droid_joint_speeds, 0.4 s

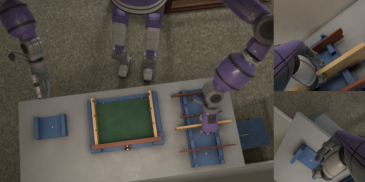R joints 34 75 -56 110 28 -31 -138, 468 -334 111, 94 27 -20, -17 -15 -97, 16, tips 15 31 125, 22 62 125, 4 62 125, -12 63 122. L joints 91 64 -121 95 27 -38 92, 473 375 47, 0 1 -100, -96 -29 0, 4, tips 16 -35 124, 26 -54 125, 4 -54 125, -12 -54 122. Torso joints 516. Base. Camera 622 112 1193, -22 -4 -98, -16 99 0

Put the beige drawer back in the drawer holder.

[0.00, 0.00, 0.00, 0.00, 0.00, 0.00, 0.00, 0.83, 0.000, 0.000, 0.000, 0.000, 0.000, 0.000, 0.000, 0.000, 0.000, 0.000, 0.000, 0.000, 0.03, 0.02, 0.00, 0.03, 0.03, -0.02, -0.04, 1.00, -0.004, -0.002, 0.000, 0.000, 0.000, 0.000, 0.000, 0.000, 0.000, 0.000, 0.000, 0.000, 0.000, 0.000, 0.000, 0.000]
